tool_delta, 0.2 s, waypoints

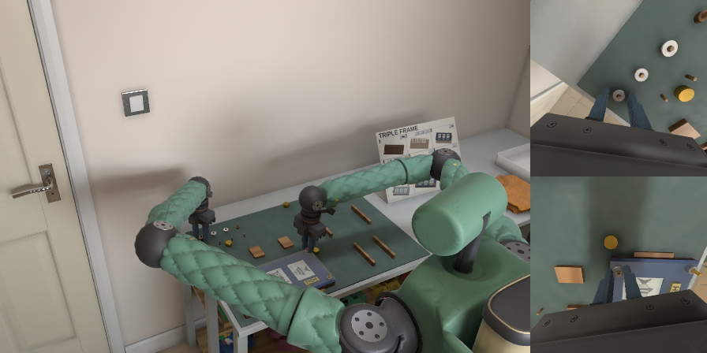R 166 1127 1327, 0 100 0, 67 0 -74, 18. L -224 1161 1431, 0 100 0, 84 1 -54, 33. Base. Camera 1188, 1 53 85, 100 -1 0

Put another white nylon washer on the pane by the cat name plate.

R500500500499500502495 L500500500499500500480 B500500500
